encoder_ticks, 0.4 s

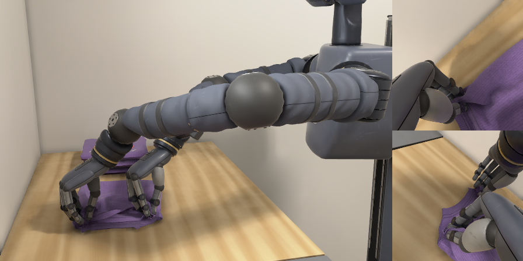R joints 82 -11 -92 70 54 -57 64, 525 260 825, -5 17 -99, 86 50 4, 0, tips 18 38 125, 23 52 126, 8 50 127, -12 47 122, -28 49 109. L joints 98 47 -112 87 64 -53 62, 661 292 826, 0 0 -100, -99 -17 0, 1, tips 15 -36 125, 22 -52 126, 2 -52 126, -12 -47 122, -28 -49 109. Torso joints 573. Base. Camera 349 1184 1226, 7 -97 -23, -100 -7 -2
2982,1919,1002,2843,2659,1395,2773,0,18,38,125,23,52,126,8,50,127,-12,47,122,-28,49,109,3166,2588,777,3032,2771,1448,2755,1,15,-36,125,22,-52,126,2,-52,126,-12,-47,122,-28,-49,109,573,0,0,2048

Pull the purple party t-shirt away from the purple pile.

2981,1923,1001,2855,2653,1391,2782,11,15,30,124,22,65,126,5,64,126,-13,68,123,-29,69,110,3163,2583,779,3019,2777,1452,2746,12,16,-30,124,22,-65,126,4,-67,125,-13,-67,123,-29,-70,110,573,0,0,2048
